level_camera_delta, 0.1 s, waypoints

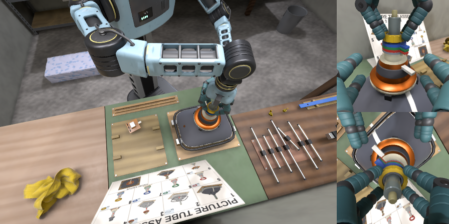R 153 483 257, 0 100 0, 90 0 -45, 28, tips 18 -22 131, 19 22 131, -19 22 131, -19 -21 131. L 178 530 316, -37 7 -93, -93 0 37, 87, tips 19 52 131, 19 -51 131, -19 -51 131, -19 51 131. Base. Camera 723, -2 90 44, 100 2 0

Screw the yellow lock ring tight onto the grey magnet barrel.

R500500501500500500479t500518493i500474489m500473489r500526489 L500500500501499499501t500500500i500500500m500500500r500500500 B500500500
